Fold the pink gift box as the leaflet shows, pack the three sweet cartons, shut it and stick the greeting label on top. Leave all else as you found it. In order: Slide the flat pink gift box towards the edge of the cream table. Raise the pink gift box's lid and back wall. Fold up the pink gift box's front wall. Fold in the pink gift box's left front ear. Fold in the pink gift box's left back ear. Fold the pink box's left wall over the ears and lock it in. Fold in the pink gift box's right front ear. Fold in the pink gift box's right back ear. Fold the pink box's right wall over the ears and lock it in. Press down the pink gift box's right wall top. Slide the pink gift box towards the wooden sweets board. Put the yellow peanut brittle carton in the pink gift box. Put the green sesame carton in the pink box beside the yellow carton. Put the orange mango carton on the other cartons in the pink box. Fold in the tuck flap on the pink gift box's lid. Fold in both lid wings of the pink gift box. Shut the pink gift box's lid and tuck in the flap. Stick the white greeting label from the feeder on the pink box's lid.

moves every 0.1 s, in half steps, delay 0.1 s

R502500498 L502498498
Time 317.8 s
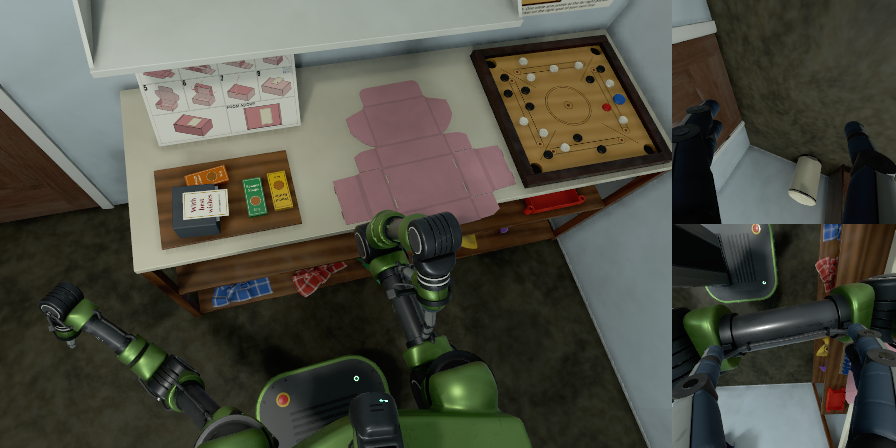C568 R564731300500600500474500597126t500425646i512574647m488574647e551756343 L334841305458588523518533408126t500575645i512426647m488426647e422813262

R502498498 L502494500
R502492498e500494500 L502490500e500490502
R502482498e500486500 L500480500e500482502
R502472498e502476500 L500470498e500472500
R502464498e502468500 L500462498e500462500
R502454498e502458500 L502452498e500454500
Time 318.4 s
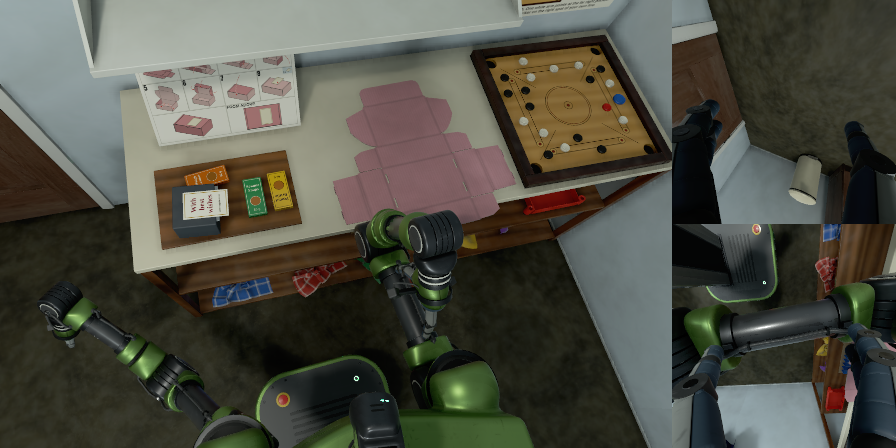C568 R564728300500600500474500597126t500425646i512574647m488574647e551752343 L334838305458588523518533408126t500575645i512426647m488426647e422809262

R504446498e500450500 L502444500e500448502
R504438498e500442502 L502436500e498446502
R502438498e500442502 L502436500e498446504
R502444498e500446500 L502440498e498446502
R502446498e500448500 L502442498e500446502
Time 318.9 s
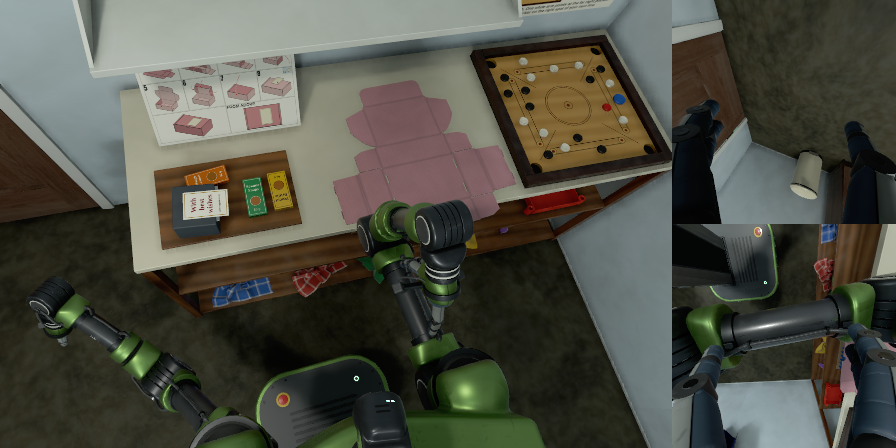C568 R564716300500600500474500597126t500425646i512574647m488574647e551740343 L334826305458588523518533408126t500575645i512426647m488426647e421798262

R502446500e500450500 L502444498e500446502
R502448500e500452500 L502446498e500446500
R502448498e500452500 L502446498e500446500
R502446498e500450500 L500444498e500446502
R504448498e500450500 L500446500e500446502
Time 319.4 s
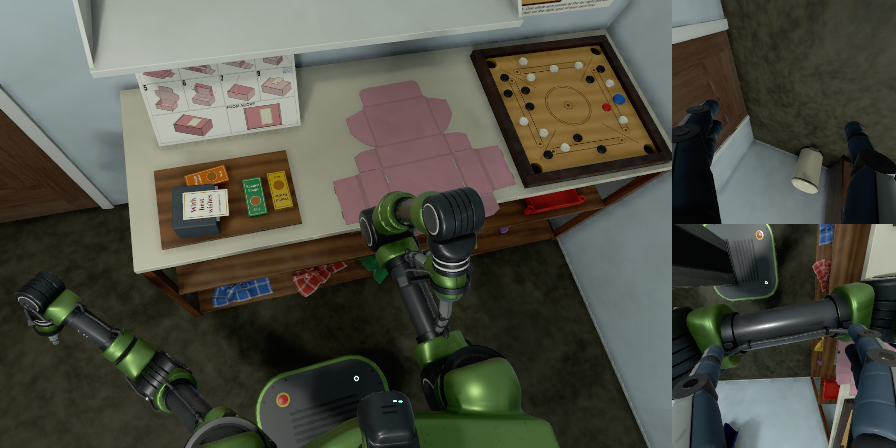C568 R564706300500600500474500597126t500425646i512574647m488574647e551731343 L334816305458588523518533408126t500575645i512426647m488426647e421789262

R504448498e502452500 L502446500e500446502
R504448498e500450500 L502446500e500446502
R502448498e500450500 L502444498e500448500
R502448498e500452500 L502446498e500448502
R502450498e500452500 L502446498e500448500
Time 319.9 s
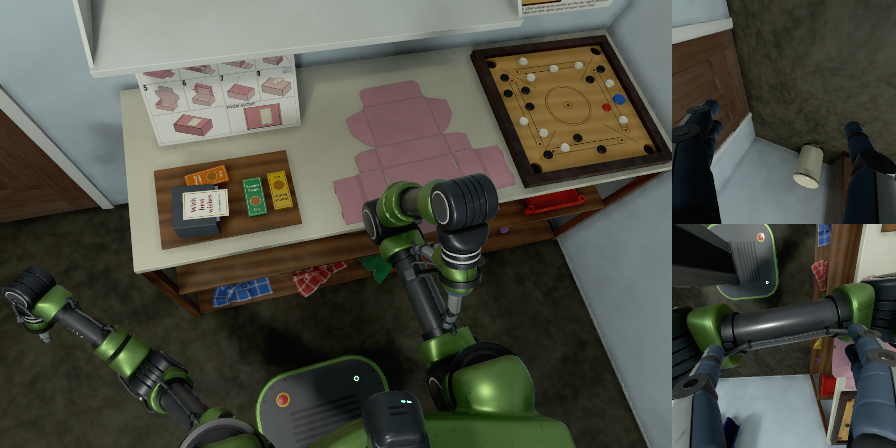C568 R564693300500600500474500597126t500425646i512574647m488574647e551717343 L334804305458588523518533408126t500575645i512426647m488426647e421776262

R502446498e500450500 L502444498e500446502
R502448498e500450500 L502446498e500446502
R502448498e500452500 L502446498e500446502
R502448498e500450500 L502446500e500446502
R504448498e500452500 L502446500e500446502
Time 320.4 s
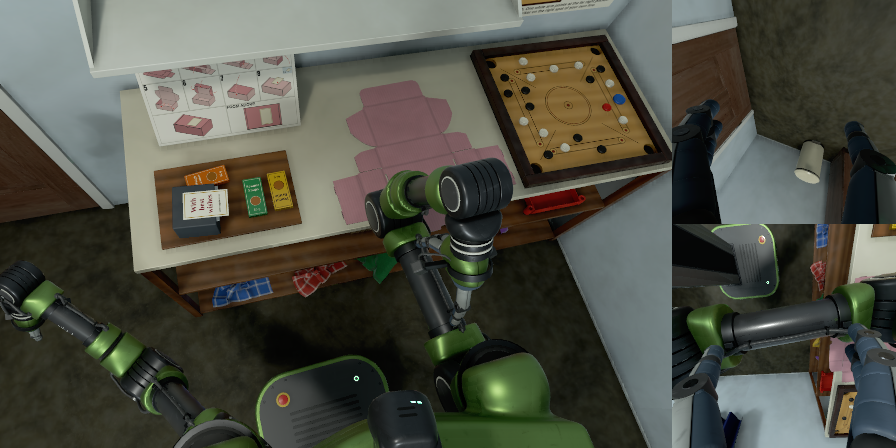C568 R564683300500600500474500597126t500425646i512574647m488574647e551709343 L334794305458588523518533408126t500575645i512426647m488426647e421767262

R504448498e502450500 L502446500e500446502
R504448498e502450500 L502444498e500446502
R502448498e500450500 L502444498e500446502
R502448498e500450500 L502446498e500446502
R502446498e500450500 L502446498e500446502
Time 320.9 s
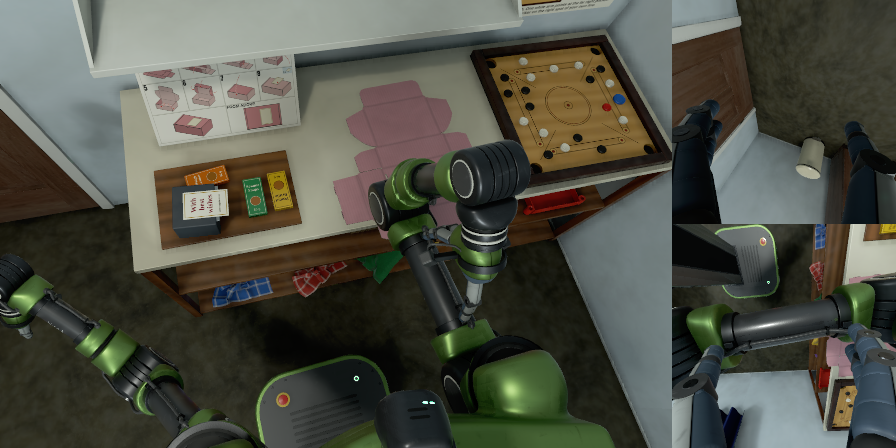C568 R564671300500600500474500597126t500425646i512574647m488574647e551695343 L334782305458588523518533408126t500575645i512426647m488426647e421754262

R502446498e500450500 L502446498e500446502
R504446498e500448500 L502442498e500446502
R504446498e500450500 L502444498e498446502
R504448498e500452500 L502444498e498446502
R502450498e500454500 L502448500e500446502
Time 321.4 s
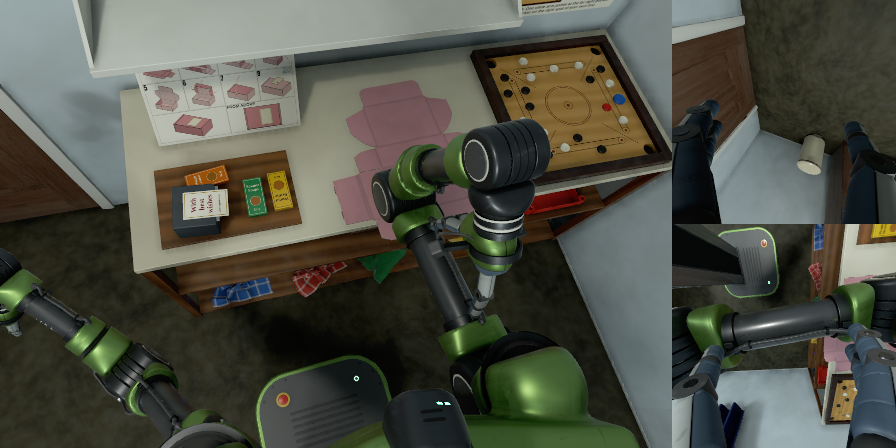C568 R564661300500600500474500597126t500425646i512574647m488574647e551686343 L334771305458588523518533408126t500575645i512426647m488426647e421745262

R502456498e500458498 L502452500e500448500
R502462498e500466498 L502460500e502450500
R504472498 L502470498e502462500
R504482498 L502480498e500476500
hold
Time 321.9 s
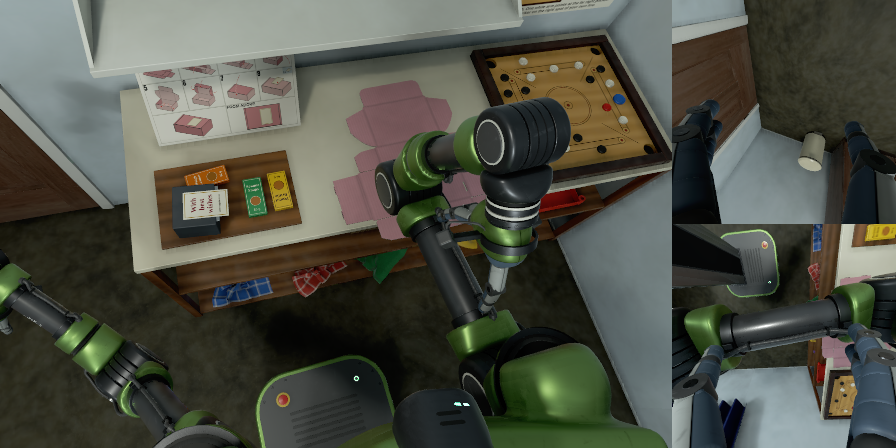C568 R564652300500600500474500597126t500425646i512574647m488574647e551677343 L334762305458588523518533408126t500575645i512426647m488426647e422734262

hold
R502496498
hold
hold
hold
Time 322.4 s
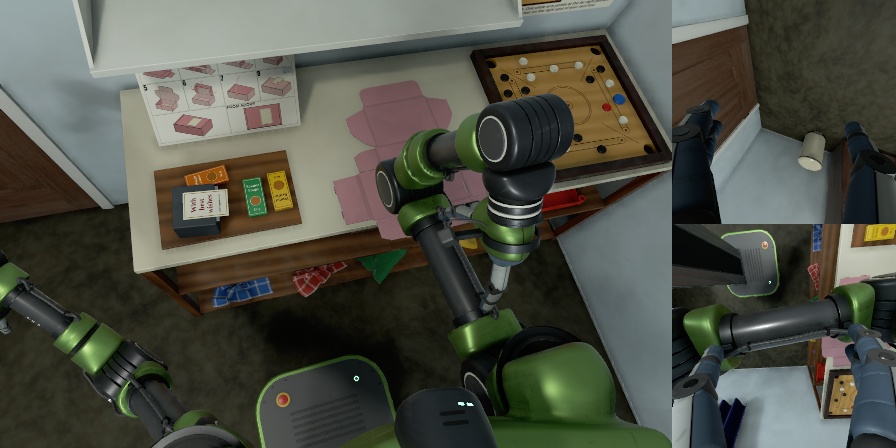C568 R564651300500600500474500597126t500425646i512574647m488574647e551676343 L333762305458588523518533408126t500575645i512426647m488426647e422733262

L512496507500522504500t500498500i500502500m500502500
L523498513498546508500t500495502i500504502m500504502
L535498520496564508500t500497500i500503500m500503500
L543496522496568506500t500494502i500505501m500505501
L549492525494570504500t500499499i500501499m500501499
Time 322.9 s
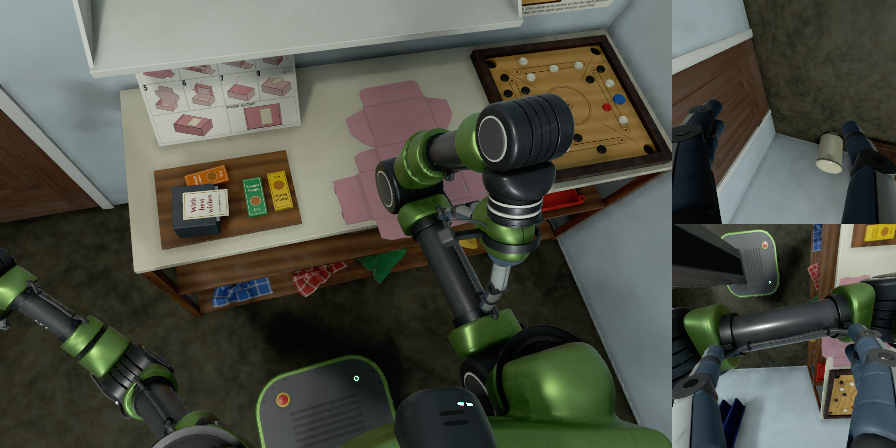C568 R564651300500600500474500597126t500425646i512574647m488574647e551676343 L336762307461587531498532405126t500572646i512429648m488429648e425737260

L555490527492570502500t500496501i500502501m500502501
L565486529488568497500t500488502i500508502m500508502
L572480532484568495500t500497499i500503499m500503499
L580474534482566491500
L584472536481566489500t500502498i500499498m500499498
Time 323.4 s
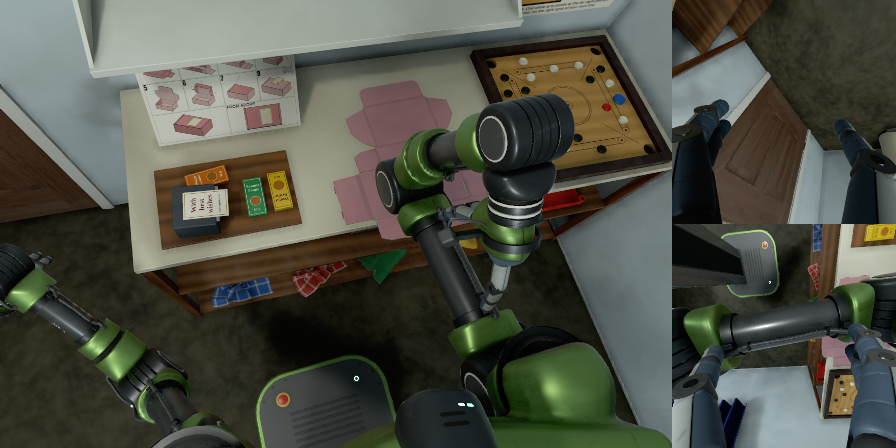C568 R564651300500600500474500597126t500425646i512574647m488574647e551676343 L350759314482590539448525419110t500563647i512436648m488436648e432741259

L586470537481564489500t500499499i500502499m500502499
L584472536481564489500t500494501i500504501m500504501
L576476532484560491500t500498500i500503500m500503500
L567480529486554491500t500497501i500503501m500503501
L557484525490546493500t500489501i500509501m500509501
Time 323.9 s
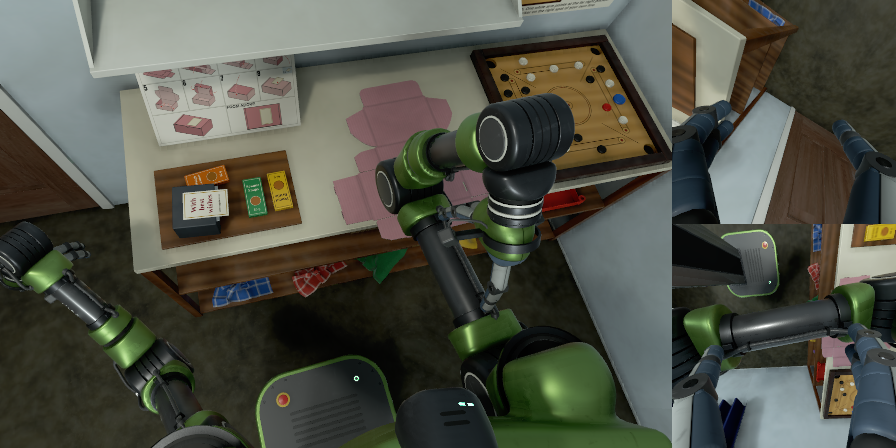C568 R564651300500600500474500597126t500425646i512574647m488574647e551676343 L366755322504595530420521444106t500561646i512438647m488438647e433740264

L549486521492540496500t500497499i500504499m500504499
L543486518492534496500i500502499m500502499
L537488514492528496500t500500499i500502499m500502499
L526490509496518498500t500495500i500504500m500504500
Lt500486501i500510501m500510501
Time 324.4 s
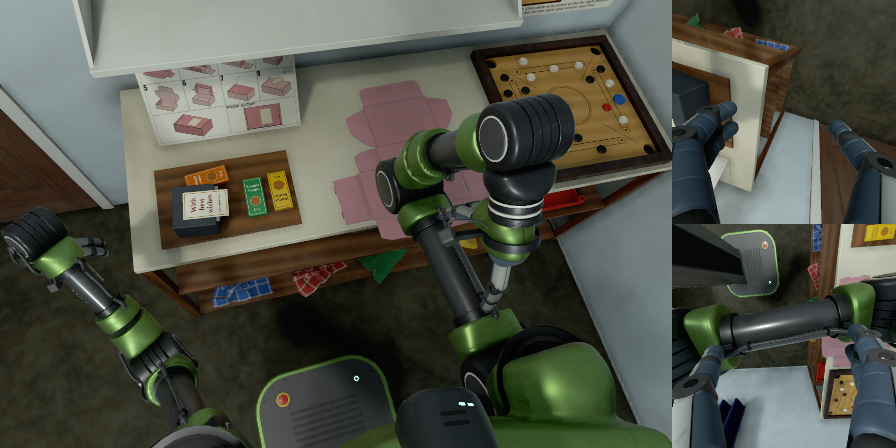C568 R564651300500600500474500597126t500425646i512574647m488574647e551676343 L376752327516597520408522468097t500557646i512444647m488444647e435739267

Lt500497500i500503500m500503500
Lt500503500i500499500m500499500
Lt500507499
hold
hold
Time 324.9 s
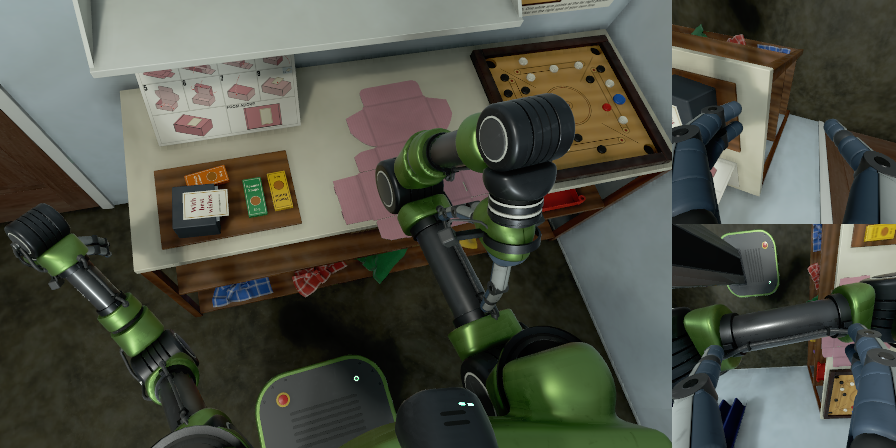C568 R564651300500600500474500597126t500425646i512574647m488574647e551676343 L378752327517597519407522472090t500554646i512447647m488447647e435739268

hold
L502496498
hold
L504496498
hold
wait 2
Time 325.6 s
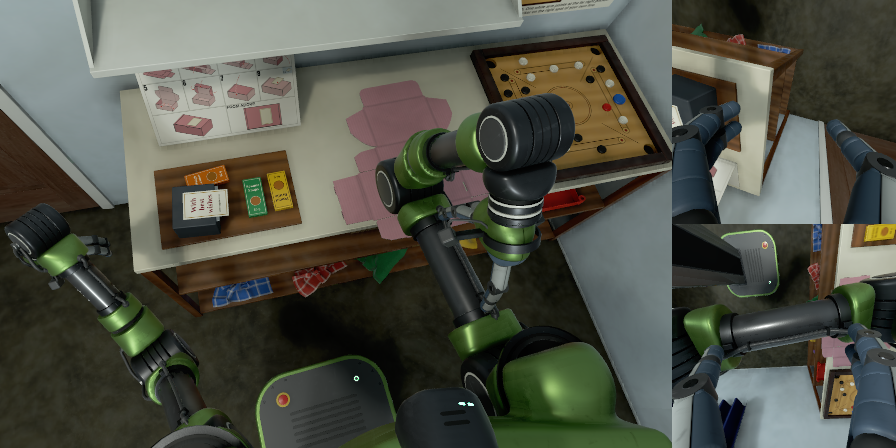C568 R564651300500600500474500597126t500425646i512574647m488574647e551676343 L378751327517597519407522472091t500555645i512447647m488447647e436739268

hold
R504500496498500500500
R504500496494498500500
R506498494488494497500
R506496492480490495500
R509492490472486491500
R511490491465484488500
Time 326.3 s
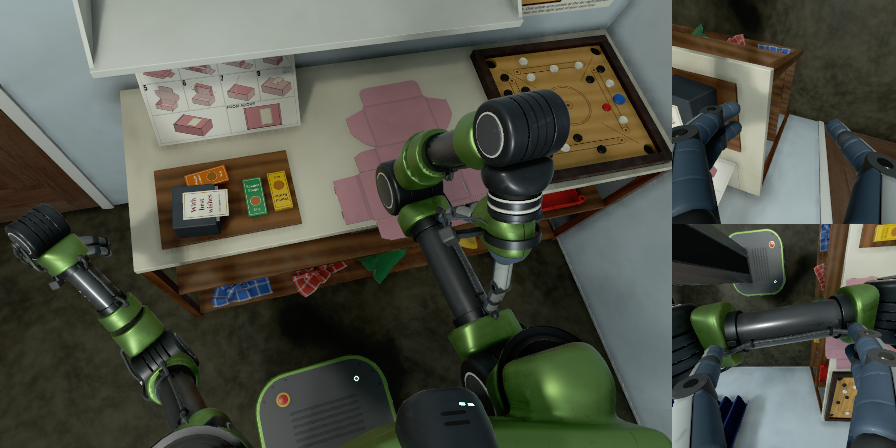C568 R565651299502600494471506596126t500425646i512574647m488574647e551678343 L378751327517597519407522472091t500555645i512447647m488447647e436739268

R512486493455480486500
R514480495447478485500
R516474501439474483500
R516468509431472480500
R515460521423470478500
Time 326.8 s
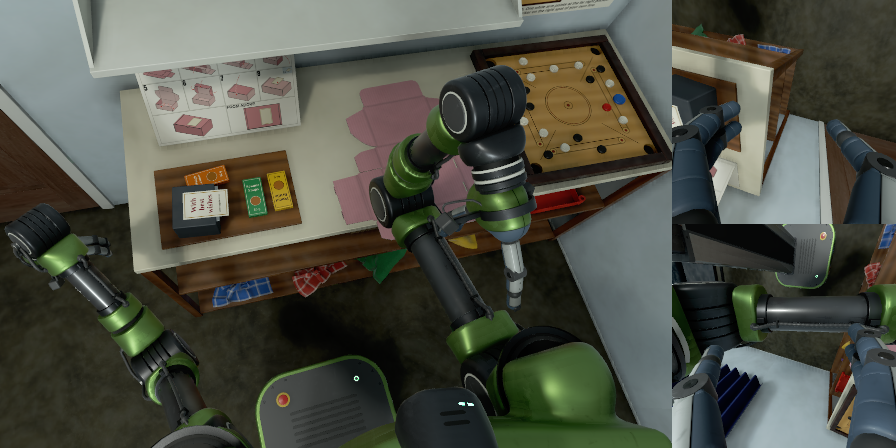C568 R568646298518589459459545580126t500425646i512574647m488574647e549692339 L378751327517597519407522472091t500555645i512447647m488447647e436739268

R512454537417470476500
R509450559409468475500
R502452582401466473500
R492458608395466469500
R479470637390466466500
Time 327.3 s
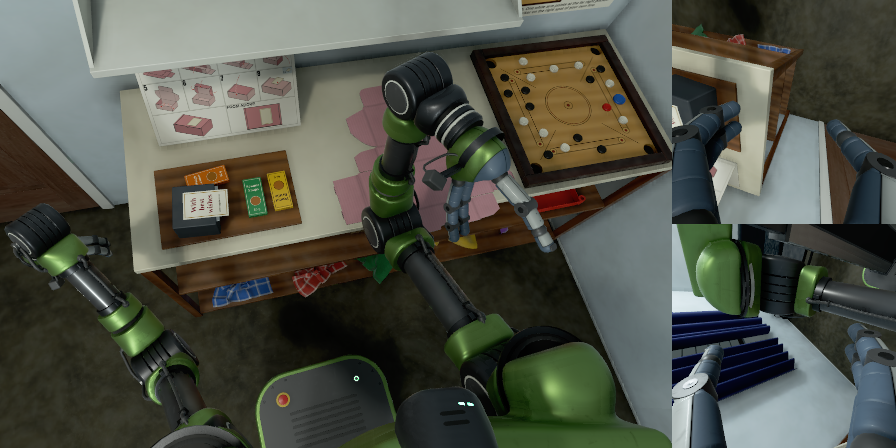C568 R569635308546542422460588525126t500425646i512574647m488574647e548711329 L378751327517597519407522472091t500555645i512447647m488447647e436739268

R463490664386466462500
R446520691380466460500
R427558713376464456500
R410604728374462449500
R400654735377454444500
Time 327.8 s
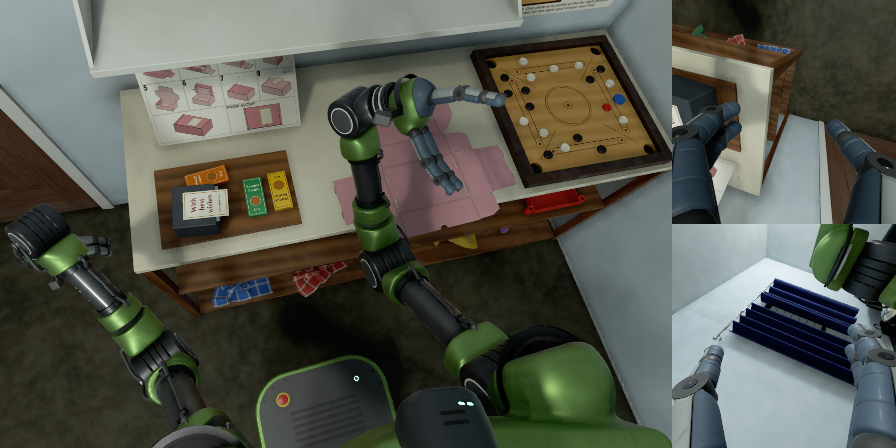C568 R558635347564458436493580440126t500425646i512574647m488574647e551733312 L378751327517597519407522472091t500555645i512447647m488447647e436739268

R404692725385444444500
R424704700398430451500
R447692671414420465500
R464670644425416484500
R470648625430416498500
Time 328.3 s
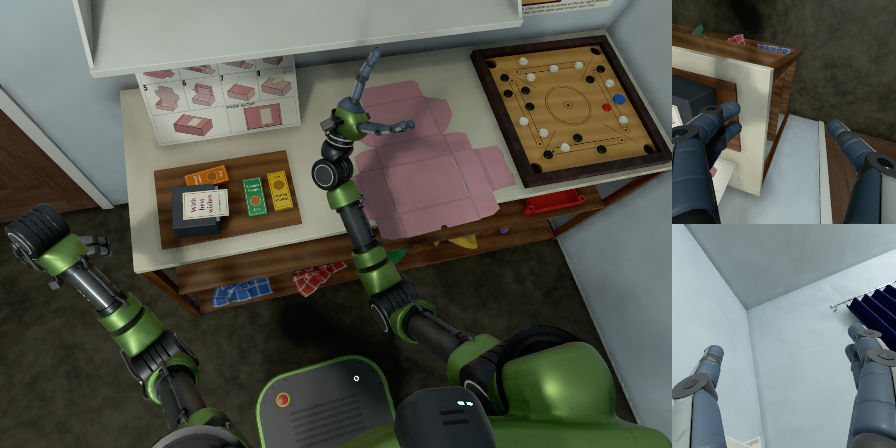C568 R540669389550414508544518412126t500425646i512574647m488574647e559746296 L378751327517597519407522472091t500555645i512447647m488447647e436739268

R464624606431418510500
R455602590433420517500
R446586573435424519500
R437576557435426519500
R430574540435430517500
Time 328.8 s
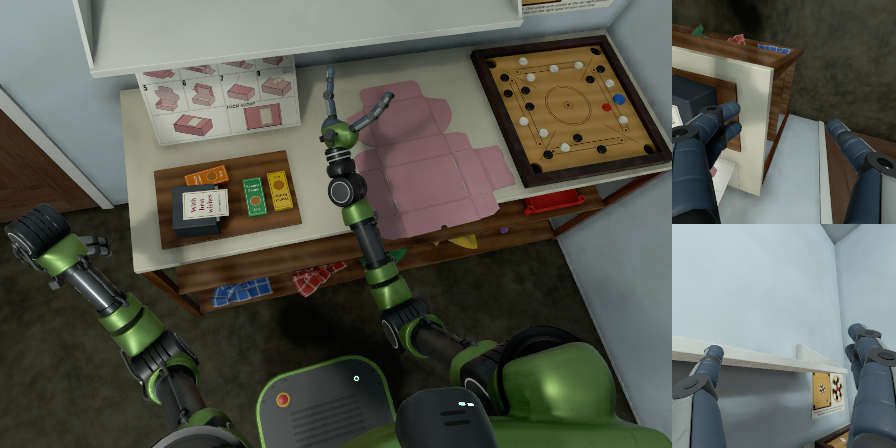C568 R528699415525440576589484458126t500425646i512574647m488574647e566751289 L378751327517597519407522472091t500555645i512447647m488447647e436739268

R427576524435434515500
R426574506435436511500
R426574490437438509500
R437574481438442505500
R449576479440446499500
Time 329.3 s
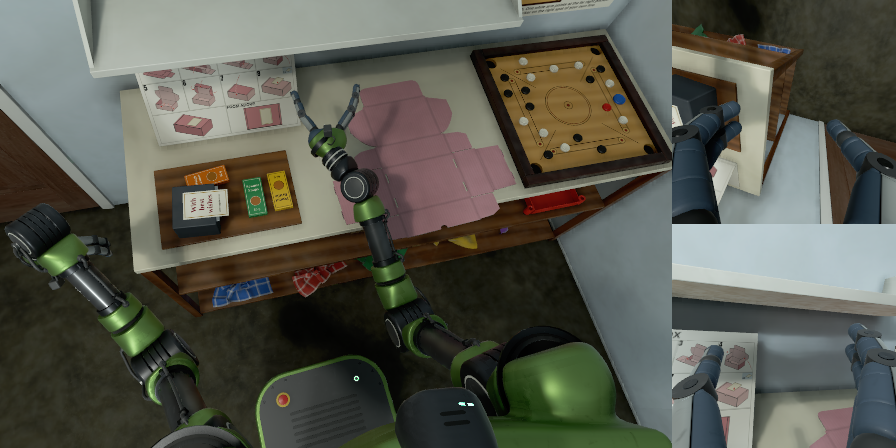C568 R512715419489478597598484507126t500425646i512574647m488574647e567751289 L378751327517597519407522472091t500555645i512447647m488447647e436739268

R467576484440452495500
R488578493442458489500
R508576498445462487500
R526572499447466485500
R536564496449470483500
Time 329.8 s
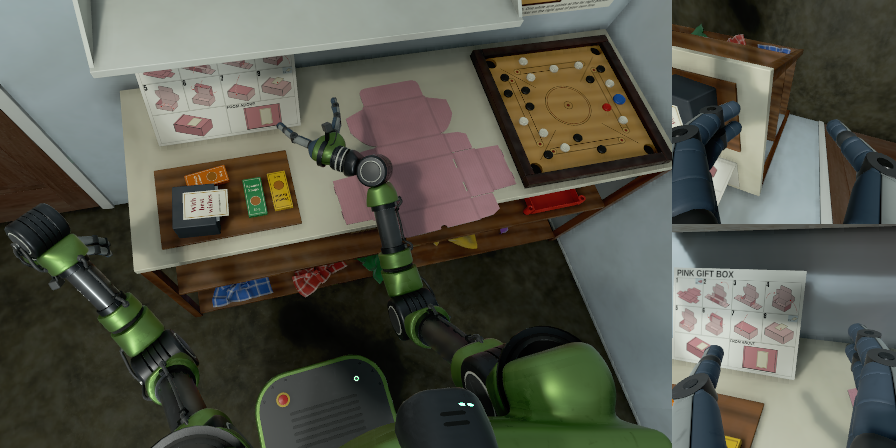C568 R505735416455524586587492548126t500425646i512574647m488574647e569747299 L378751327517597519407522472091t500555645i512447647m488447647e436739268

R544556492451472483500
R549548487453476484500
R553540483457478486500
R555532479461480486500
R555526477465480488500
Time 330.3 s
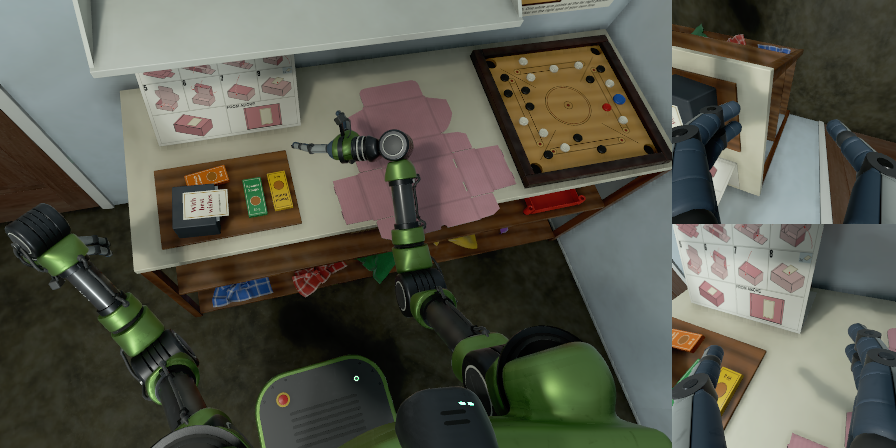C568 R514747413446556562576501565126t500425646i512574647m488574647e573741309 L378751327517597519407522472091t500555645i512447647m488447647e436739268

R553520477469482488500
R549514477471486488500
R543508478474488491500
R539506480478490491500
R533504484484490493500
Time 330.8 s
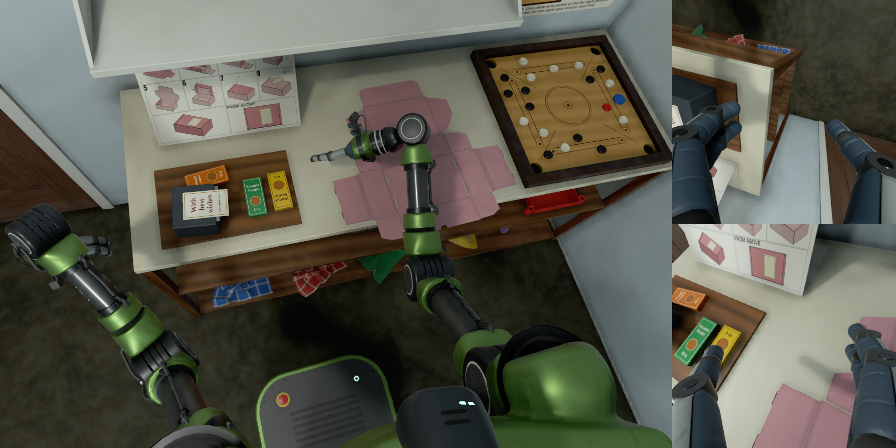C568 R524751409445571544569510571126t500425646i512574647m488574647e576737314 L378751327517597519407522472091t500555645i512447647m488447647e436739268

R525504485488492495500
R518500491492496498500
hold
hold
L500498498
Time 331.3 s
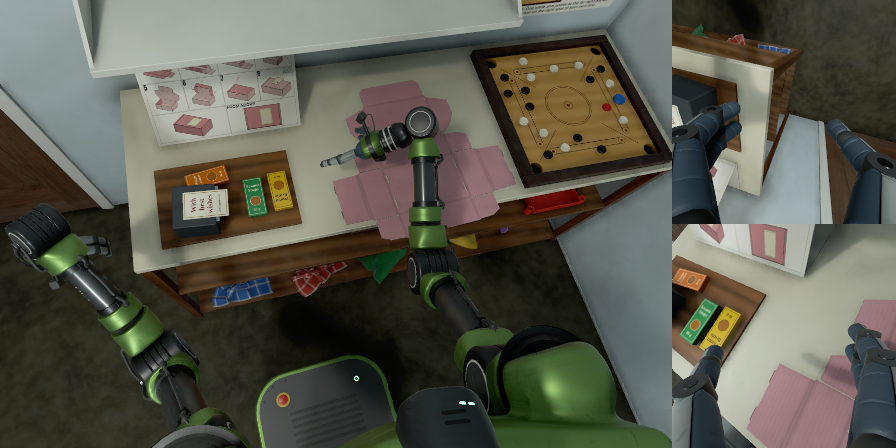C568 R529752406446577535566513574126t500425646i512574647m488574647e577735317 L378751327517597519407522472091t500555645i512447647m488447647e436739268

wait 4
R502498496
hold
R502498496
hold
hold
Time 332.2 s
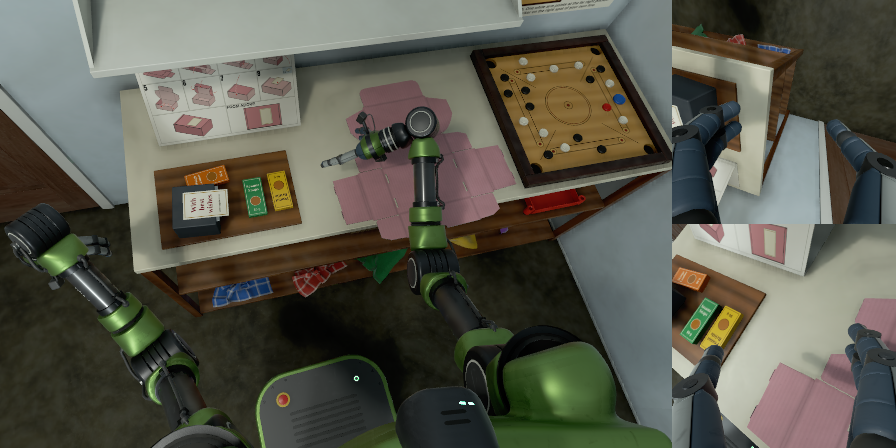C568 R529752406446577535566513574126t500425646i512574647m488574647e577735317 L378751327517597519407522472091t500555645i512447647m488447647e435739268

B500498500
B500491500
B499481499
B499471499
B498462499
B498454499
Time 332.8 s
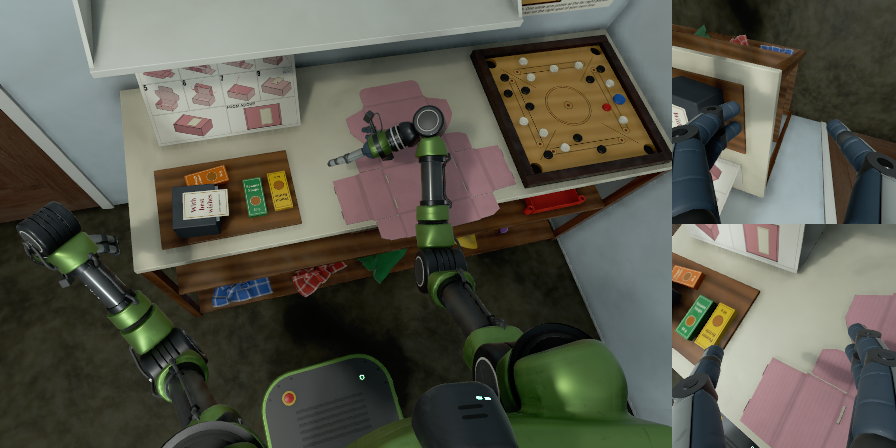C568 R538752408446577535566513574126t500425646i512574647m488574647e589735319 L387752330517597520407522472091t500555645i512447647m488447647e447739270

B497447498
B497441498
B497436498
B498433498
B497431498
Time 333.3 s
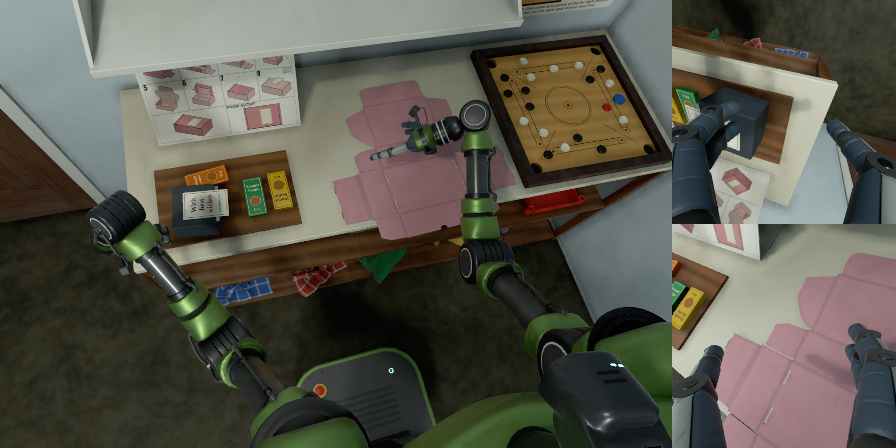C568 R566752414446577535567513573126t500425646i512574647m488574647e613735324 L414751336517597519406522472091t500555645i512447647m488447647e471739276

R502498498 B497430498
B497431498
B497433498
B497437498
B498442498
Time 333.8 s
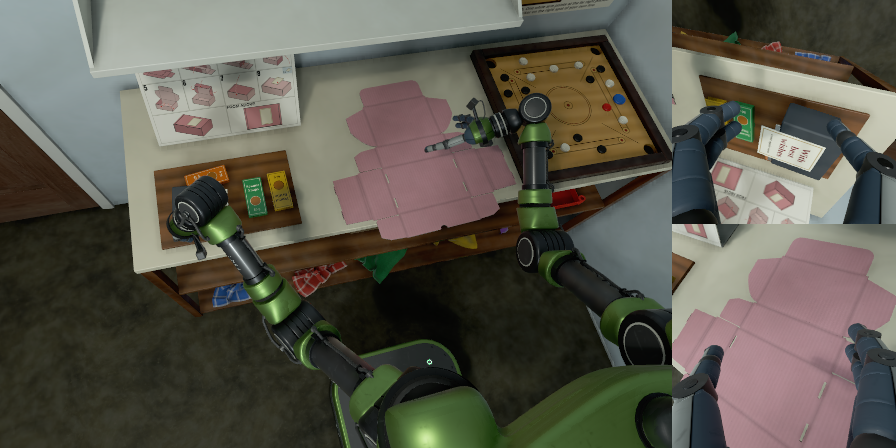C568 R607752422446577535567514573126t500425646i512574647m488574647e657735333 L455751346517597519406522473091t500555645i512447647m488447647e514739286

B498449498
B498456499
B498465499
B499474499
B499484499
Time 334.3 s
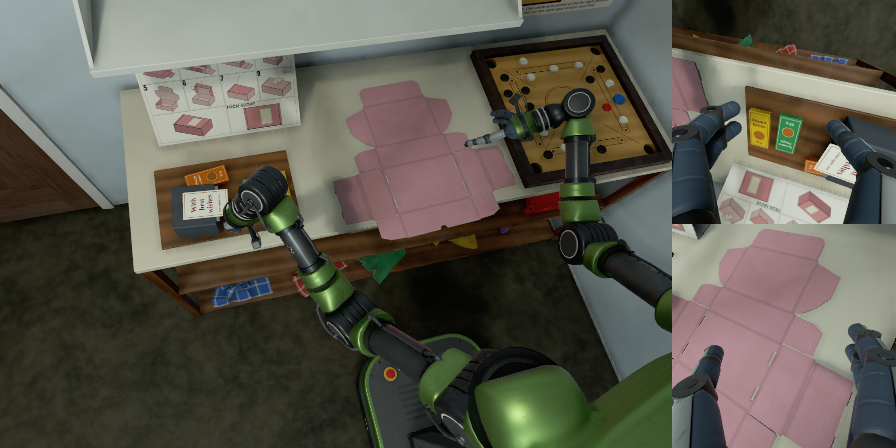C568 R632752427446577536568514572126t500425646i512574647m488574647e679735337 L479751352517597519406522474091t500555645i512447647m488447647e536739291

B500493500
hold
hold
hold
hold
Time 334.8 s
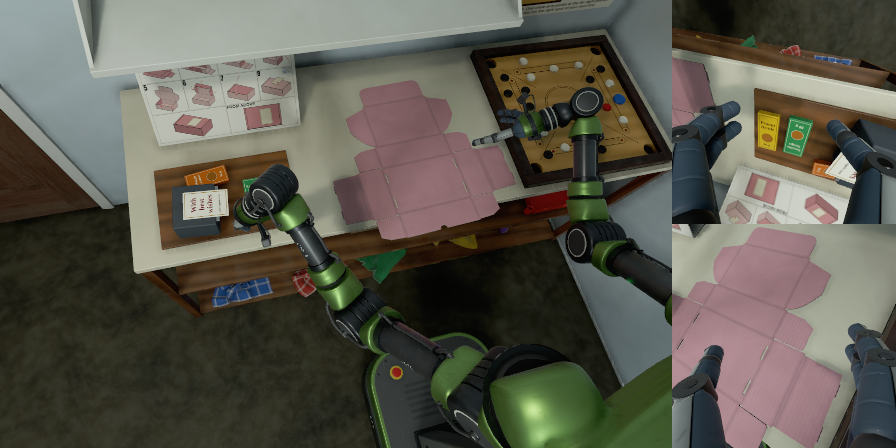C568 R634752428447577536568513572126t500425646i512574647m488574647e680735337 L481752352517597519406522474091t500555645i512447647m488447647e537739291

hold
R504536498 L542512534
R506574500 L580526572
R508606500 L613538600498500498500t500495500i500502500m500502500
R510606501 L623540608t500498500i500501500m500501500
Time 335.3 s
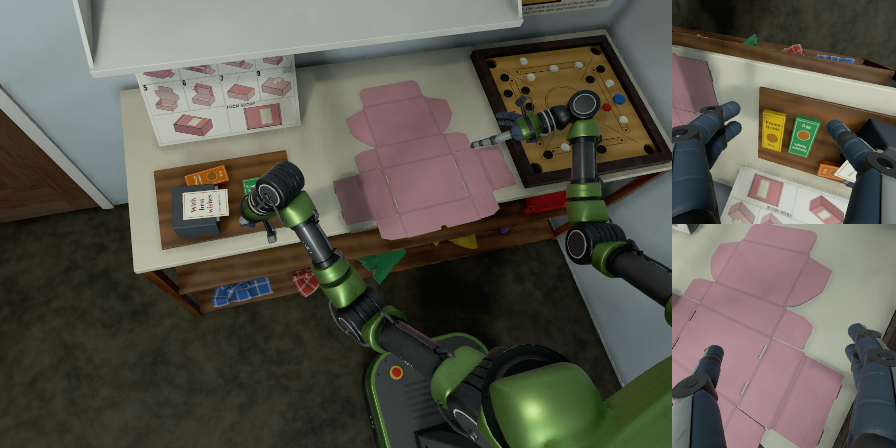C568 R634757428447577536568514572126t500425646i512574647m488574647e680736336 L486753357517597519406522474091t500555645i512447647m488447647e540739293

R508576498 L625540609t500495500i500503500m500503500
R504538496 L625540607t500501500i500500499m500500499
L625540605
L625540605t500499500i500499500m500499500
L625538605t500499500i500502500m500502500
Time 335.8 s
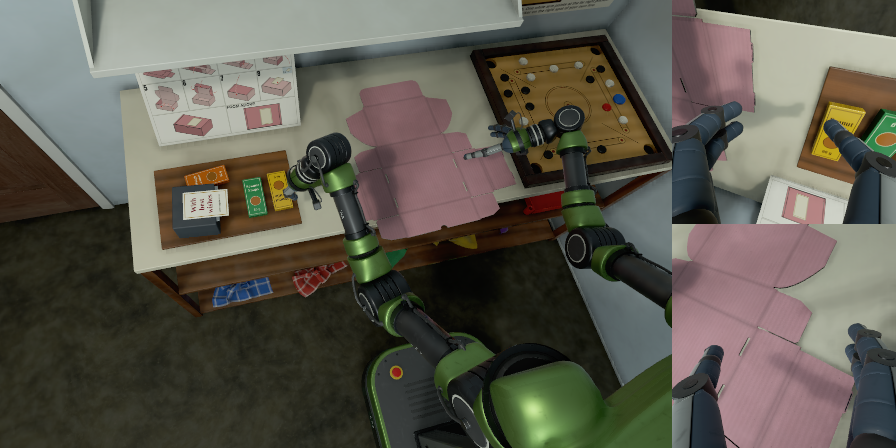C568 R635771428446577536568514572126t500425646i512574647m488574647e681738334 L512762381518597518406522473087t500552645i512448646m488448646e551737303

Rt500501500i500499500m500499500 L625538605502502500500t500499500i500501500m500501500
L627538605t500496500i500505500m500505500
L621536596t500499500i500501500m500501500
L587524567502500500500i500501500m500501500
L544512532
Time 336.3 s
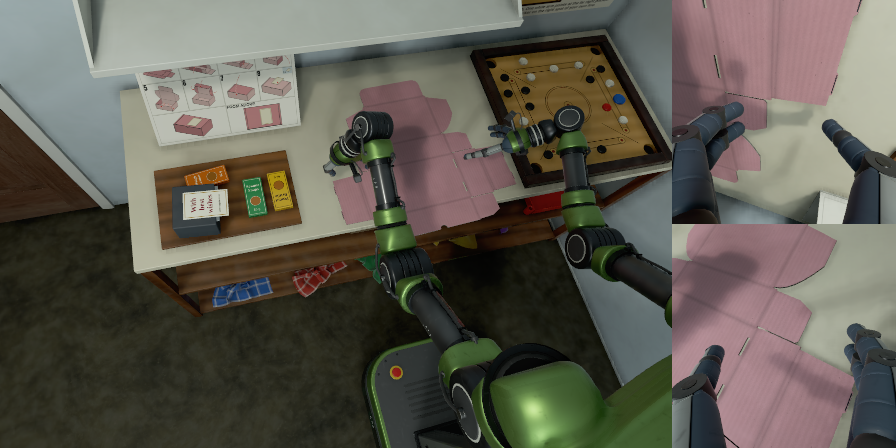C568 R636771428447577536568514572126t500426646i512573647m488573647e681738334 L540772406518597518406522474082t500549645i512451646m488451646e563727318

hold
hold
R500498498
hold
hold
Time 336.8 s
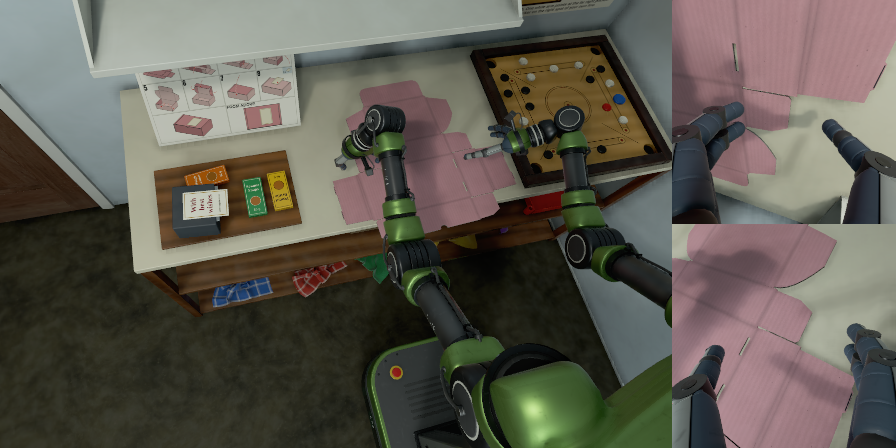C568 R636771428447577536568514572126t500426646i512573647m488573647e681738334 L543773409518597519406522474082t500550645i512451646m488451646e564727318

R500498498
L498498498
L496498498
hold
hold
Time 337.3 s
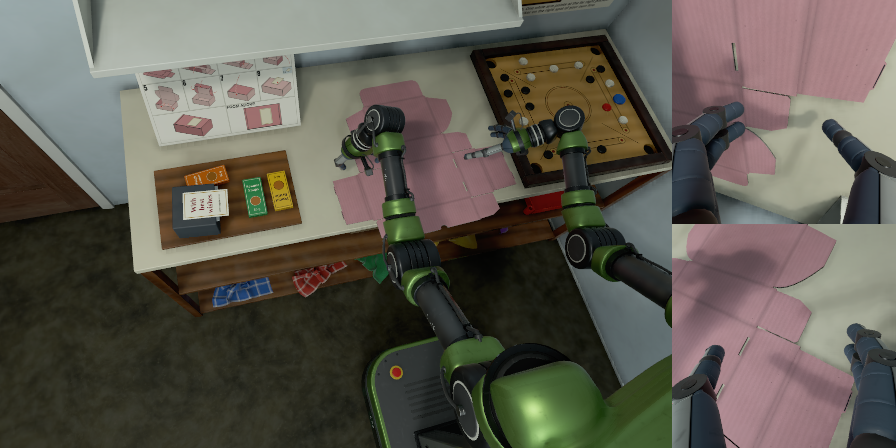C568 R636771428447577536568514572126t500426646i512573647m488573647e681738334 L543773409518597519406522474082t500550645i512451646m488451646e564727318

hold
R500524498 L500524498
R500546494 L500546496
R505546482 L505546484
R508524466 L508524470500502500500
R515506445502504500500 L512506459502506500500
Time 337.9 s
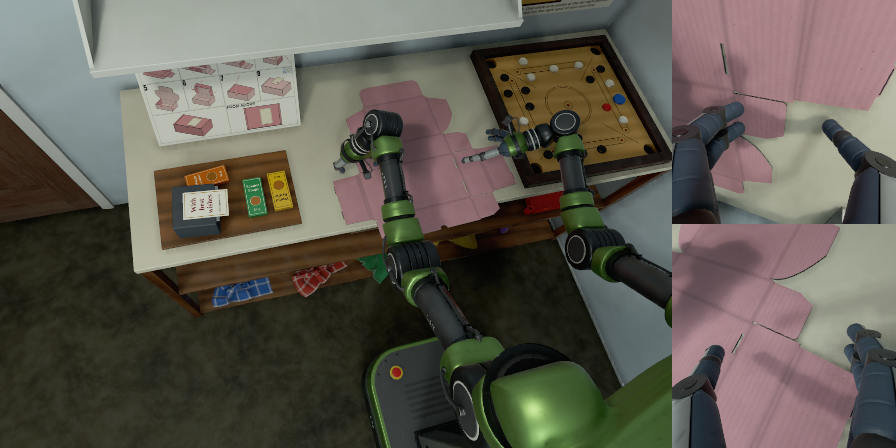C568 R636778427447577536568514572126t500426646i512573647m488573647e681739332 L543779408518597518406522474082t500550645i512451646m488451646e564729316

R518498427500508500500 L514500453500508500500
R518498421500508500500 L517500447500508500500
R516500427 L515500445
R513500437 L513500443
R511500442 L513500445
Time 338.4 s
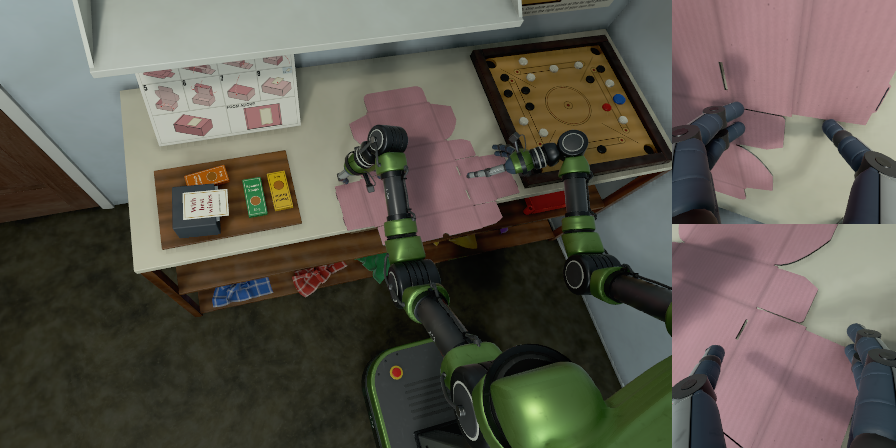C568 R640778414448577538571513570126t500426646i512573647m488573647e683748319 L546779399518597518405522478082t500550645i512451646m488451646e566736309

R511500448 L511500448
R508500454 L510500454
R508500462 L508500462
R506500470 L508500470
L503500482
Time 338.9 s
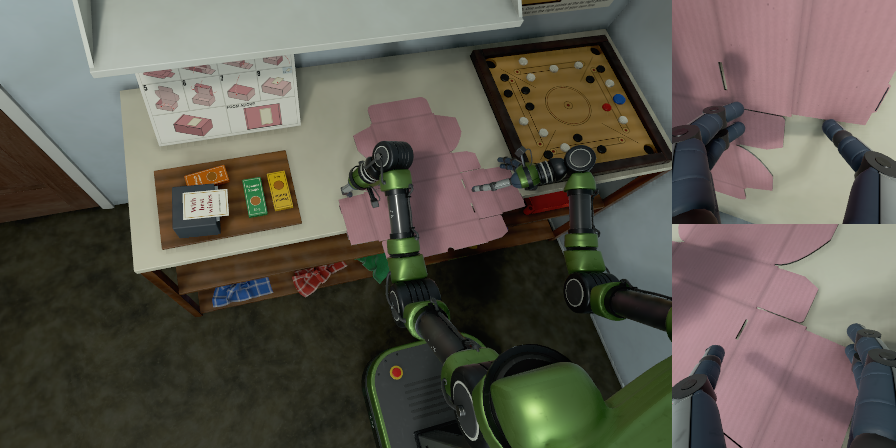C568 R642778404448577538571513570126t500426646i512573647m488574646e683752309 L548779389518597518405522479082t500550645i512451646m488451646e568743300

L503500490
R500498496 L500500496
hold
hold
Rm500499501
hold
Rm500498501
R498500498
Rm500498500
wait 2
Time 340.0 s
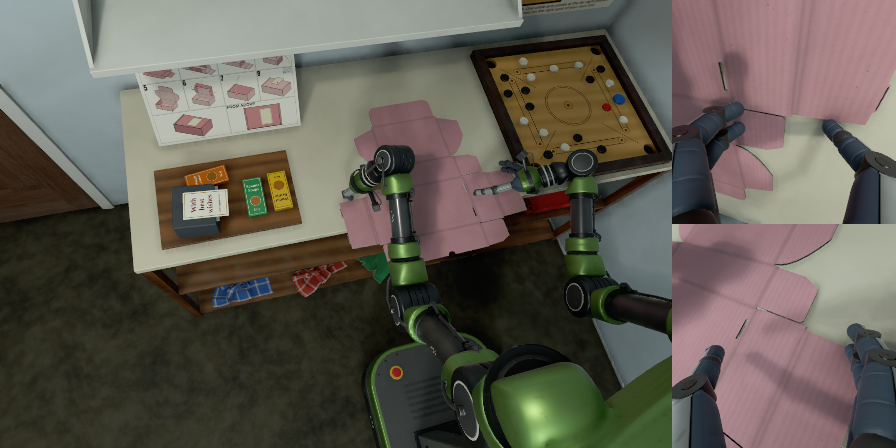C568 R643778402448577538571513570126t500426646i512573647m488574646e683753307 L549779387518597518405522479082t500550645i512451646m488451646e568744298

R498484504 L495480512504502492500
R496470504502500502500 L491462526511506485500
R491466487514496503500 L484456535520510469500
R486474461530492504500m500501500 L480466533526514455500
R483484437542488504500m500501500 L478474531533516448500
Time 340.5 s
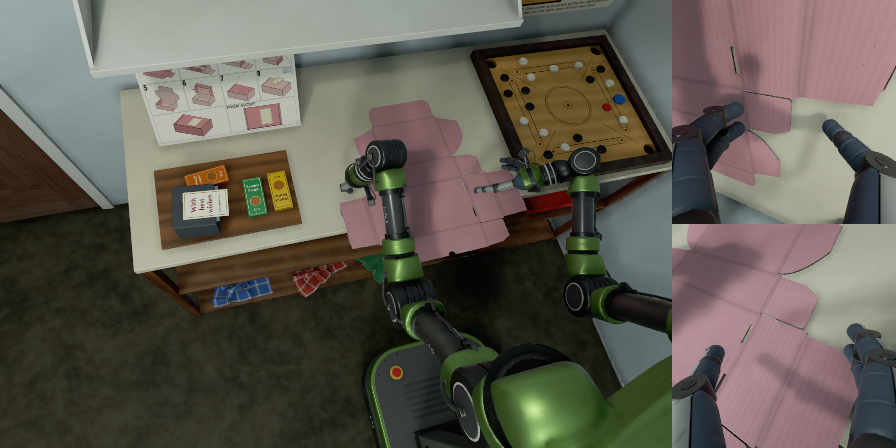C568 R642774401447575540570511571126t500426646i512573647m488572647e683753308 L548774392530593523407534484083t500550645i512451646m488451646e566743300

R482490425550484507500 L479480527535518444500
R480492419552484507500 L479484527537518444500
R480494419554484507500 L481488527537518442500
R480494419554484507500 L485490525537516442500
R480496417554482505500 L487492525539516442500
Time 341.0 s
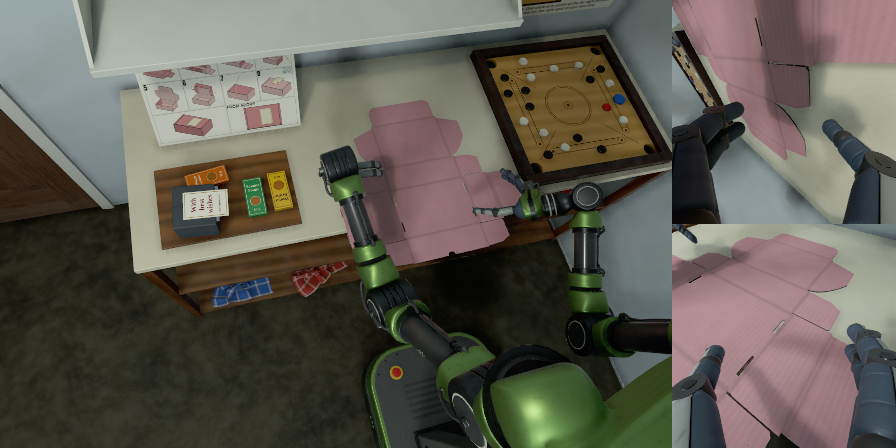C568 R637772384438551559561484578126t500426646i512573647m488573647e683758280 L544770399569561538431571512083t500550645i512451646m488451646e553741298

R480494415554482505500 L487494523539514444500
R480496419550484505500 L485496521539514444500
R485512439538488504500 L485498521539512444500
R492532464522492503500 L487498521537512446500
R497544486510496503500 L509508520528508457500
